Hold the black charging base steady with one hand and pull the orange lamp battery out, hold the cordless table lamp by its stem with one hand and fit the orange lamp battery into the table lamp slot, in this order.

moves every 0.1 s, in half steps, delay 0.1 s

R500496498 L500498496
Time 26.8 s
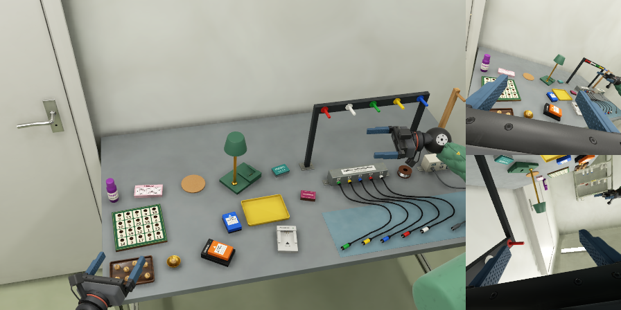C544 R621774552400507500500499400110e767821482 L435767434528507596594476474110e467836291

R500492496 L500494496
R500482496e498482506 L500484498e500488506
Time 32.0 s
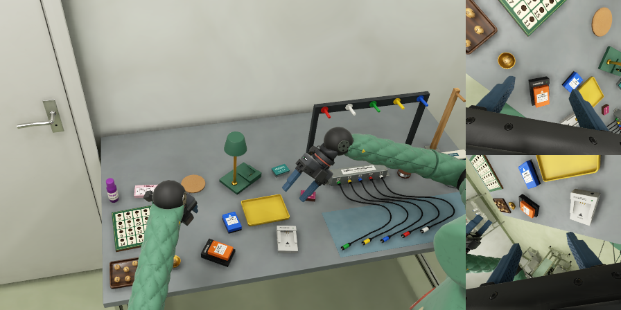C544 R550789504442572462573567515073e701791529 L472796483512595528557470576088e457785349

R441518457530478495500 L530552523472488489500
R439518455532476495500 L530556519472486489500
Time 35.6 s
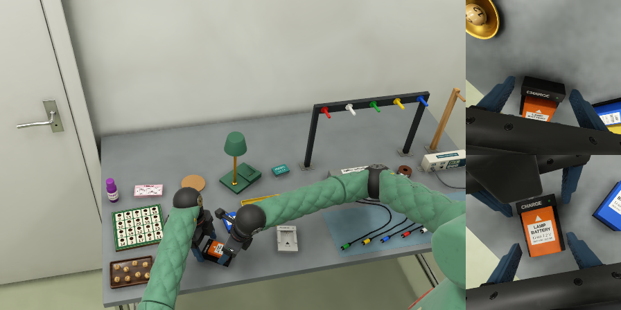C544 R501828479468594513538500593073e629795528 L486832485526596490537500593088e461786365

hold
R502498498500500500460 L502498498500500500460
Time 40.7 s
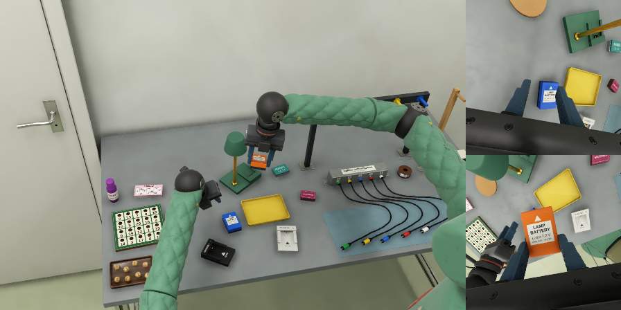C544 R525762521490599499598510484048e649743548 L490811519528585544591462514041e463786371

R488478580492538494500e484476500 L509498552528528505500
R488484582494538492500e482462500 L511502552528528505500
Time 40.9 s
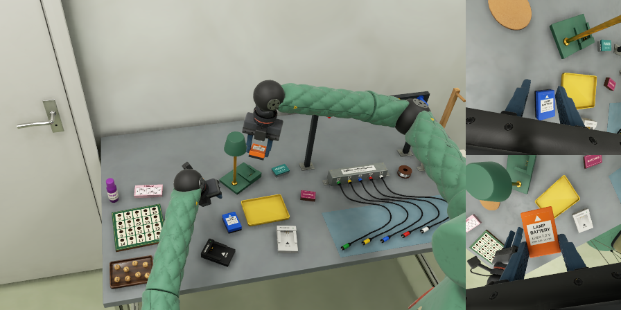C544 R525760528491600497596508474048e649742548 L490811524532582548592462504041e464787373

R486486582496538492500e478468500 L511500550528526505500e531524543
R486492580496538492500e472484497 L513500548528526505500
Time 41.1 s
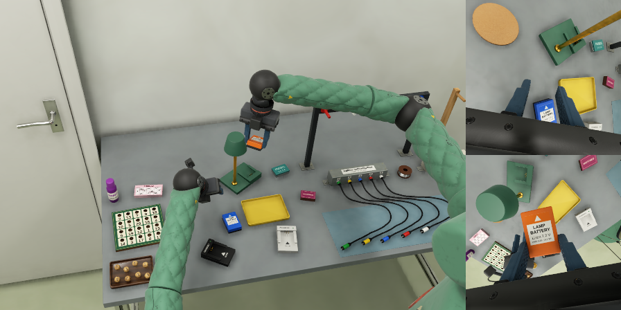C544 R523759537494600495592504460048e648737548 L491812530536578552593464491041e467788376

R484496580496538492500 L515506548526528504500
R482492582496538492500 L515502550528528505500
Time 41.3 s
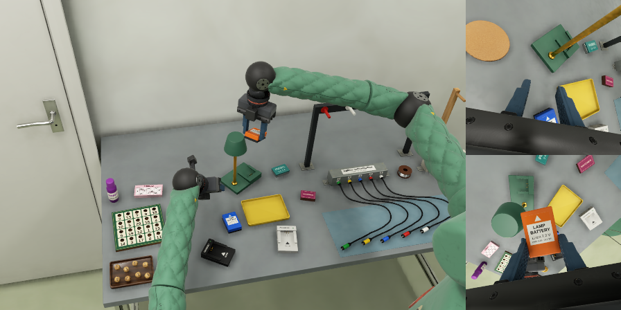C544 R522759548497600494583499445048e646734548 L493813536541572556591467475041e471792381

R482496580496538492500e458482493 L517508546528526505500
R484498582498538492500e452468493 L519512542526528504500
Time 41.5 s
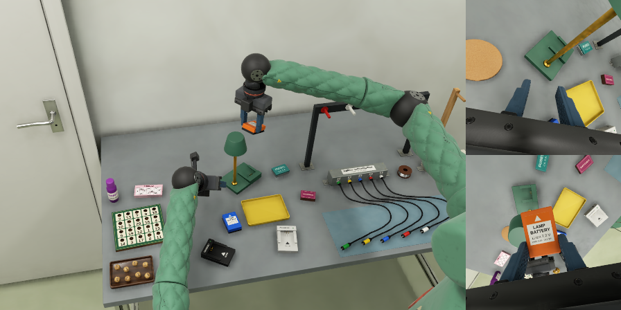C544 R520758555498600493577497437048e644734548 L494813541545568558589471466041e472793383

R484494580498538492500e448470491 L519510538526528504500
R484496580498538490500 L517514530528528505500
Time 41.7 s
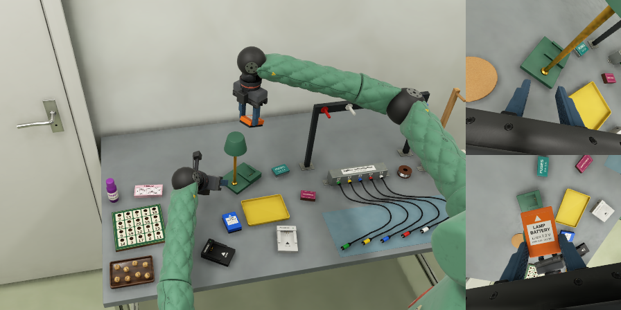C544 R519759564500600491567493426048e641730548 L496815546550564559586476455041e476795387

R482496580498538490500 L518518522528528505500
R485496568500538490500 L516512514526526504500
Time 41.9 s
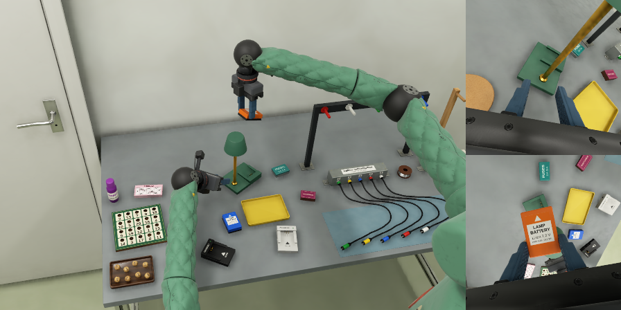C544 R517759575503599489553489416048e634727546 L499817550556557560579484441041e482799392

R489496554500538490500 L514508508526526504500
R493494534500536488500 L512502502524524502500
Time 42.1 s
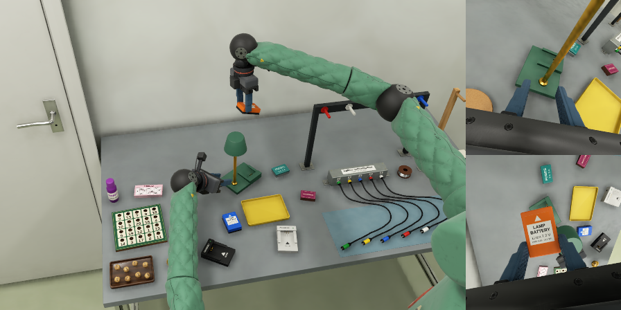C544 R515759581505599488543487411048e632726546 L500819551560554559575489435041e483800393

R496494518500534490500e442488485 L510500498520520502500
R498496506502522494500e456490489 L504498498512510502500
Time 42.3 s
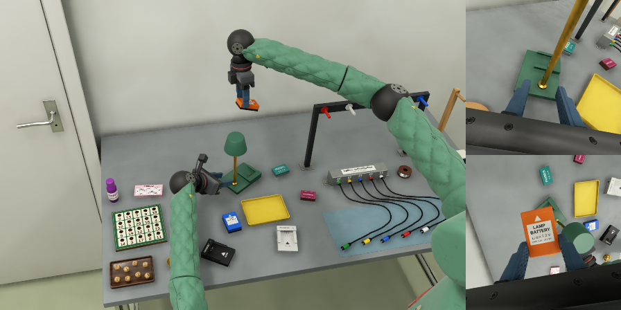C544 R515759585507599486530485406048e627725545 L501819552565549558568496427041e485801394

L502496498
L500496498500500500500
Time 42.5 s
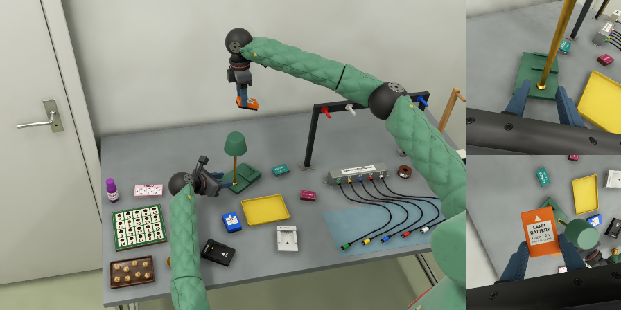C544 R514759587508599486521485403048e626723544 L502820552567547558565500424041e487803395

R500496496
L500496498
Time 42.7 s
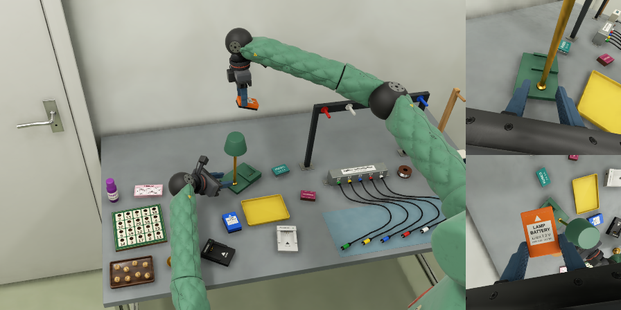C544 R514759587508599486520485403048e626723544 L502820552567547558565500424041e487802395

hold
hold
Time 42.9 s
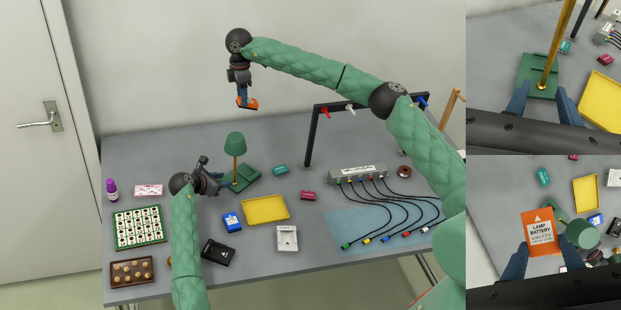C544 R514759587508599486521485403048e626723544 L502820552567547557565500424041e487802395

R500494494 L500494494
R500494494 L498494494
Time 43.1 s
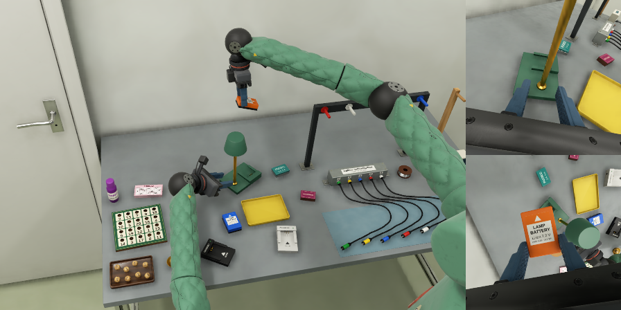C544 R514759587508599486521485403048e626723544 L502820552567547557565500424041e487802395

R500494494
hold
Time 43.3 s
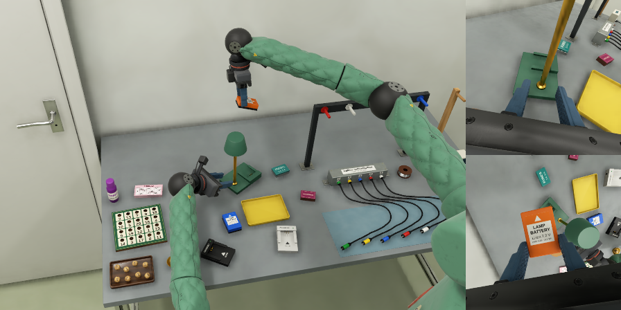C544 R514758586508599486521485403048e626723544 L501820552567547557565500424041e487802395

hold
hold
Re474482492
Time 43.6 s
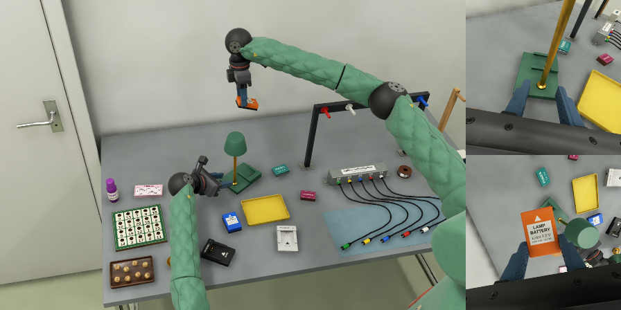C544 R514758586508599486521485403048e626723544 L501820552567547557565500424041e487802395

Re474462492
R500492496e472452489
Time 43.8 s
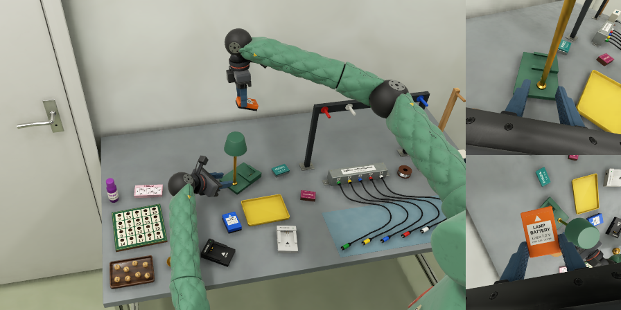C544 R514759586508599486521485403048e626722544 L501820552567547557565500424041e487802395

R500494496500500500500e474452486
Re468454485
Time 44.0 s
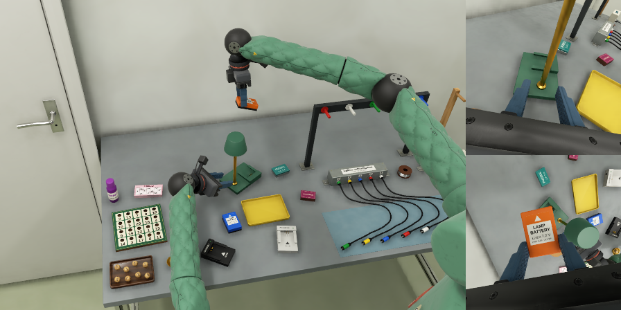C544 R514759586509599486521485403048e627712543 L501820552567547557565500424041e486802395

Re470456483
Re466460483
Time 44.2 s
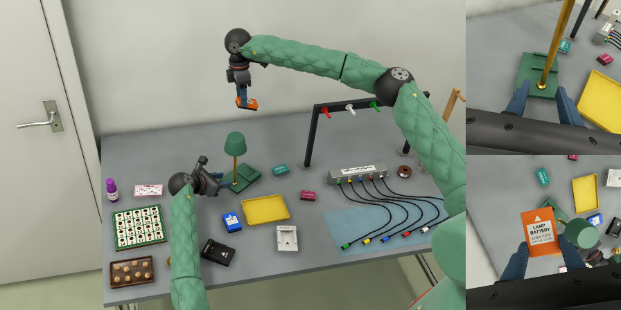C544 R514758586509599486521485403048e627709543 L501819552567547557565500424041e486802395

Re464460481
Re460460479
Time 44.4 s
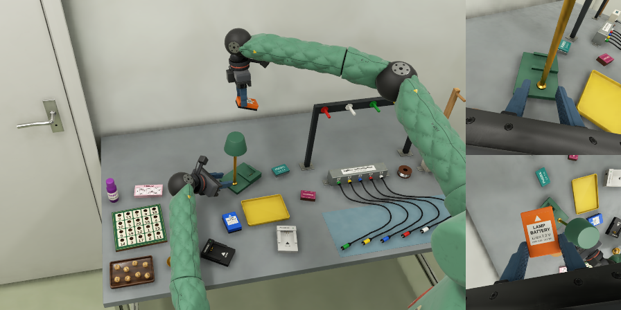C544 R514759586509599486521485403048e627704542 L501820552567547557565500424041e486802395

Re458466479
Re456466477
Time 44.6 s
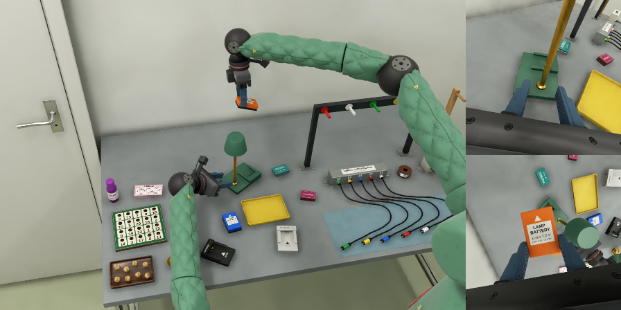C544 R514759586508599486521485403048e626698540 L501820552567547557565500424041e487802395

Re454466475
Re452470473
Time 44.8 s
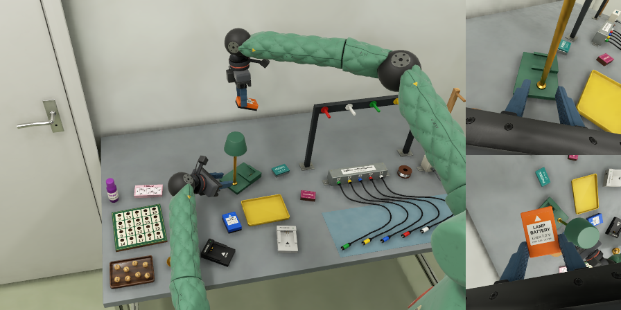C544 R514759586509599486521485403048e625692538 L501820552567547557565500424041e486802395

Re450474473
Re447474471
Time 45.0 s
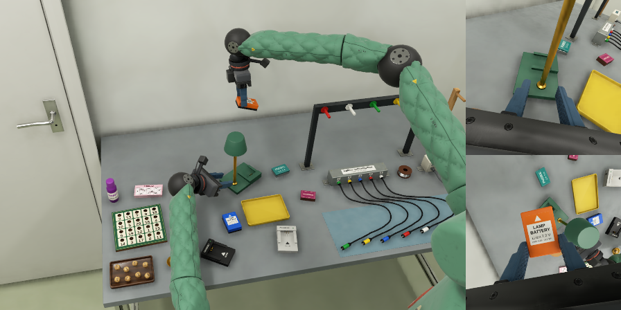C544 R514759586508599486521485403048e623687536 L501820552567547557565500424041e487802395

Re450484475
R502494496
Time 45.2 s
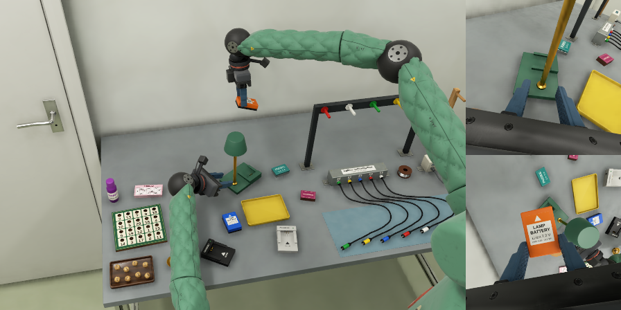C544 R514758586508599486521485403048e620679532 L501819552567547557565500424041e486802395

hold
L502496498
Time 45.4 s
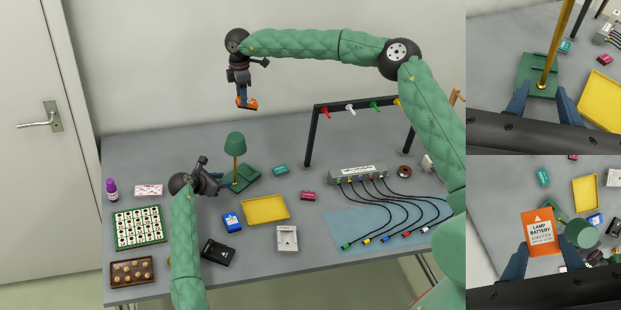C544 R514758586508599486521485403048e620679531 L501820552567547557565500424041e487802395

hold
hold
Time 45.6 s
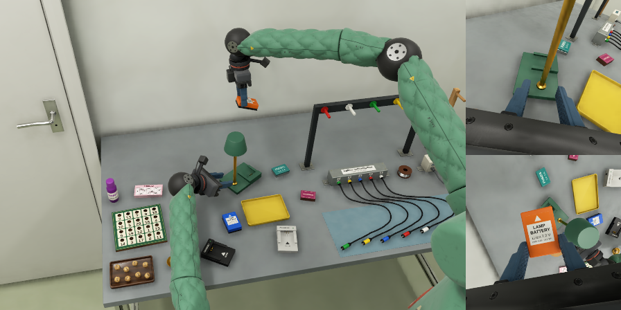C544 R514758587508599486521485403048e620679531 L501820552567547557565500424041e487802395

R496510496500510496500e462542503 L512502506
R494528498502522492500e456562509 L524510516500502500500
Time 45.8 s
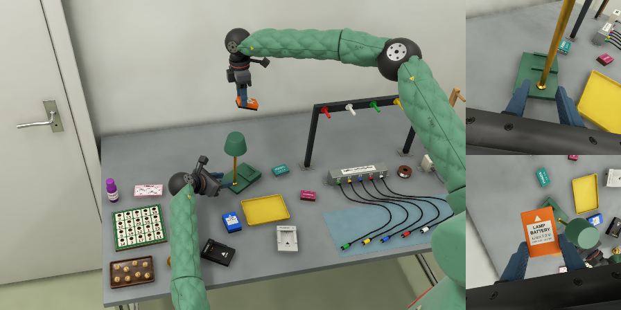C544 R514759587508599486520485403048e620679531 L501820552567547557565500424041e487802395

R492546502502528490500e452576511 L536520525
R492552504502532488500e448582509 L537524529
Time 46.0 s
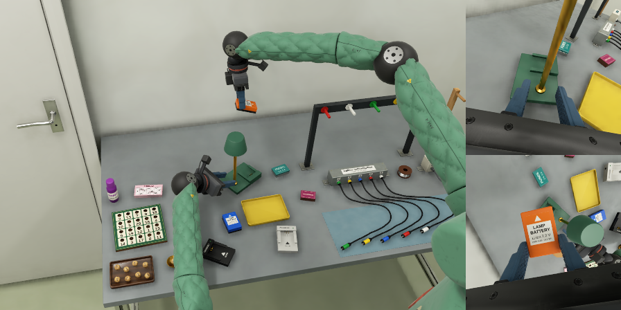C544 R513764587511598486507485401048e617685533 L506822555568547557564500423041e490803399

R492548502502534488500e446578505 L537522529
R490548498504536488500e446580503 L534518525502500500483
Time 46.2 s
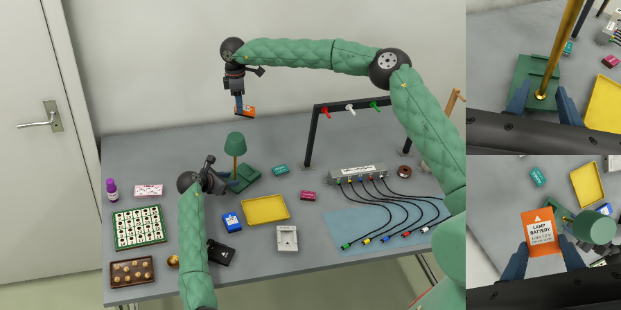C544 R512769588513598485498485401048e616688534 L509825558568547557564500423041e491803400

R490548498504536488500e444582501 L526514516
R492550498504534486500e440584497 L518508510500500502489
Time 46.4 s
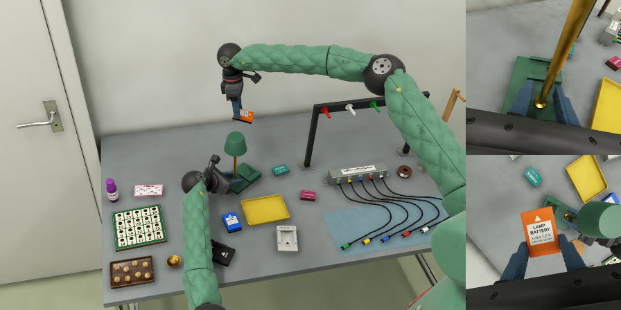C544 R511774588515598484484487402048e614693535 L512827561568546557564500423025e494804403

R490556500502536486500 L508510504
R488562500502536488500 L502512498
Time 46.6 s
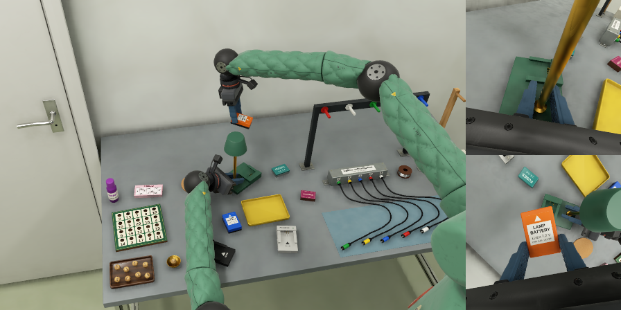C544 R510780588518597483472489405048e611699535 L514828562568547557564500423022e495804404

R484578498504534488500e428600485
R484592496504534488500 L500506496500498500500
